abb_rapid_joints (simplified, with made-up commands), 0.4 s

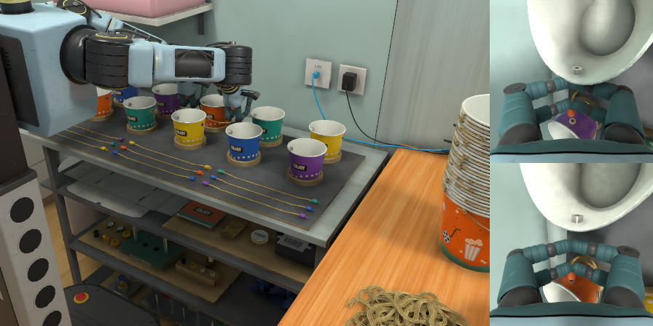R joints 79 34 -101 77 -124 50 55, 654 -192 76, 54 0 -84, -84 -7 -53, 0, tips 19 -5 109, 19 7 109, -19 7 109, -19 -7 109. L joints 88 -5 -122 53 -109 51 -102, 652 -14 85, 56 3 -83, -83 -5 -56, 0, tips 19 4 110, 19 -7 111, -19 -7 110, -19 7 110. Torso joints 647. Base. Camera -575 -930 707, 75 44 -50, 52 -86 1
T_ROB_R: MoveAbsJ [79.3,34.4,-101.3,76.5,-124.0,50.4,54.6], v10, fine, tool0;
T_ROB_R: g_MoveTo 0.0;
T_ROB_R: Set_thumb [18.6,-5.3,109.1];
T_ROB_R: Set_index [18.6,6.6,108.9];
T_ROB_R: Set_middle [-18.6,7.1,108.9];
T_ROB_R: Set_ring [-18.6,-7.3,108.7];
T_ROB_L: MoveAbsJ [88.5,-4.9,-121.8,53.0,-108.7,50.6,-101.5], v10, fine, tool0;
T_ROB_L: g_MoveTo 0.0;
T_ROB_L: Set_thumb [18.6,3.9,110.2];
T_ROB_L: Set_index [18.6,-7.2,110.8];
T_ROB_L: Set_middle [-18.6,-6.9,110.1];
T_ROB_L: Set_ring [-18.6,6.8,109.9];
Set_torso [646.7];
Set_base [0.0,0.0,0.0];

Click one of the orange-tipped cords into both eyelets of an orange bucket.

T_ROB_R: MoveAbsJ [79.3,34.2,-101.2,75.6,-122.7,50.2,52.9], v10, fine, tool0;
T_ROB_R: Set_thumb [18.6,-3.1,107.9];
T_ROB_R: Set_index [18.6,2.8,106.3];
T_ROB_R: Set_middle [-18.6,3.4,106.3];
T_ROB_R: Set_ring [-18.6,-3.7,106.2];
T_ROB_L: MoveAbsJ [88.4,-5.1,-121.9,52.8,-108.6,50.6,-101.6], v10, fine, tool0;
T_ROB_L: Set_thumb [18.6,-0.6,106.8];
T_ROB_L: Set_index [18.6,-1.0,106.7];
T_ROB_L: Set_middle [-18.6,-2.6,107.0];
T_ROB_L: Set_ring [-18.6,2.6,106.9];
Set_base [-0.2,0.0,0.0];
